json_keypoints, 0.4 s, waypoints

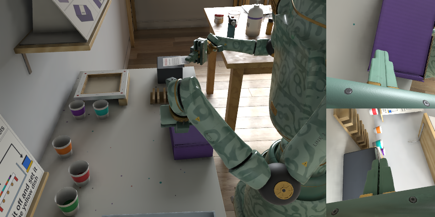R 423 -345 882, 62 78 -3, 2 2 100, 0. L 487 135 902, 7 -45 -89, -99 -10 -3, 0. Base. Camera 509 770 1456, 3 -80 -60, -100 0 -4
{"right": {"points": [348.2, -438.8, 885.1, 422.8, -345.2, 871.4, 423.2, -344.8, 891.7]}, "left": {"points": [479.1, 188.8, 1009.0, 477.4, 133.8, 901.9, 497.3, 135.8, 902.4]}, "base": [0.0, 0.0, 0.000]}

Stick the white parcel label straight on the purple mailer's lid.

{"right": {"points": [343.0, -437.8, 948.2, 417.3, -344.1, 934.0, 417.9, -343.7, 954.8]}, "left": {"points": [480.9, 186.7, 1009.3, 478.0, 131.7, 902.2, 499.3, 133.6, 902.8]}, "base": [-0.1, 0.0, 0.000]}
